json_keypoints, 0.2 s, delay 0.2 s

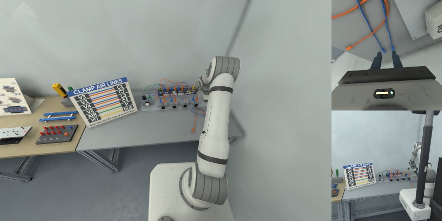R 604 -247 106, -22 -42 -88, 87 -49 1, 29. Base. Camera 1 147 755, 65 -3 -76, -4 -100 0
{"arm": {"points": [630.9, -196.6, 211.7, 582.5, -234.8, 105.8, 625.4, -259.1, 106.4]}, "base": [0.0, 0.0, 0.000]}

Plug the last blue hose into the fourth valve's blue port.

{"arm": {"points": [613.7, -247.2, 162.0, 568.7, -301.4, 61.9, 615.0, -318.4, 62.4]}}
